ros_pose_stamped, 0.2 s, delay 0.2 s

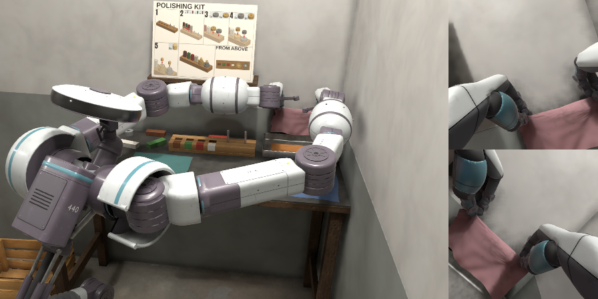R 1098 -355 973, 59 9 -81, 70 44 56, 0, tips 23 66 149, 29 83 153, 6 75 154. L 1034 -182 984, 61 6 -79, -69 -46 -56, 0, tips 21 -49 153, 29 -64 154, 6 -60 154. Base. Camera -586 -866 1582, 78 46 -43, 52 -85 3
right_pose: {position: {x: 1.0980, y: -0.3552, z: 0.9731}, orientation: {x: 0.490, y: 0.814, z: 0.197, w: 0.241}}
right_gripper: {position: 0.0000}
right_thumb: {thumb_x: 0.0230, thumb_y: 0.0664, thumb_z: 0.1486}
right_index: {index_x: 0.0293, index_y: 0.0827, index_z: 0.1531}
right_middle: {middle_x: 0.0058, middle_y: 0.0745, middle_z: 0.1536}
left_pose: {position: {x: 1.0344, y: -0.1822, z: 0.9842}, orientation: {x: -0.815, y: 0.481, z: -0.259, w: 0.190}}
left_gripper: {position: 0.0000}
left_thumb: {thumb_x: 0.0211, thumb_y: -0.0494, thumb_z: 0.1528}
left_index: {index_x: 0.0294, index_y: -0.0635, index_z: 0.1543}
left_middle: {middle_x: 0.0060, middle_y: -0.0601, middle_z: 0.1537}
base: {forward: 0.0000, left: 0.0000, turn_left: 0.000}

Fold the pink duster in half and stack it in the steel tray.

right_pose: {position: {x: 1.0989, y: -0.3552, z: 0.9722}, orientation: {x: 0.490, y: 0.813, z: 0.199, w: 0.243}}
right_thumb: {thumb_x: 0.0234, thumb_y: 0.0745, thumb_z: 0.1447}
right_index: {index_x: 0.0291, index_y: 0.0761, index_z: 0.1514}
right_middle: {middle_x: 0.0061, middle_y: 0.0700, middle_z: 0.1516}
left_pose: {position: {x: 1.0359, y: -0.1813, z: 0.9827}, orientation: {x: -0.814, y: 0.481, z: -0.261, w: 0.191}}
left_thumb: {thumb_x: 0.0233, thumb_y: -0.0700, thumb_z: 0.1448}
left_index: {index_x: 0.0290, index_y: -0.0514, index_z: 0.1489}
left_middle: {middle_x: 0.0066, middle_y: -0.0549, middle_z: 0.1507}
base: {forward: -0.0001, left: 0.0001, turn_left: 0.000}
